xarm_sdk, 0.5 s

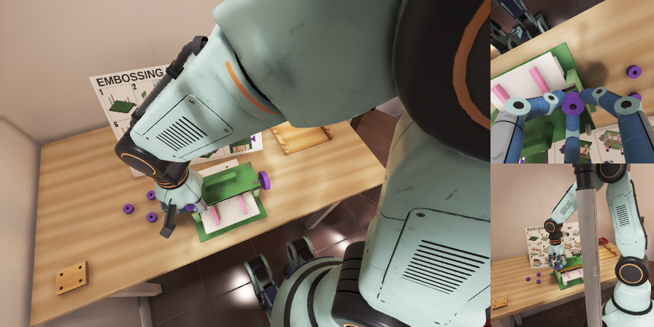R 261 236 127, 0 0 -100, 82 58 0, 21, tips 0 -18 147, 18 9 146, -15 9 147. Base. Head -22 60. Camera 39 184 642, 46 -19 -87, -37 -93 0
arm.set_servo_cartesian([260.5, 236.4, 127.0, 179.9, 0.1, 125.4])
arm.set_gripper_position(126)
arm.move_thumb(0.0, -17.7, 146.8)
arm.move_index(17.8, 8.9, 146.3)
arm.move_middle(-15.3, 9.5, 146.7)
base.move(0.0, 0.0, 0.0)
head.move(-22.0, 60.1)

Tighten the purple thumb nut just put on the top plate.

arm.set_servo_cartesian([260.2, 238.0, 127.8, 179.9, -0.1, 62.5])
arm.set_gripper_position(36)
arm.move_thumb(0.0, -3.3, 139.8)
arm.move_index(1.5, 2.1, 137.4)
arm.move_middle(-0.7, -4.4, 137.6)
base.move(0.0, 0.1, 0.0)
head.move(-21.9, 59.9)
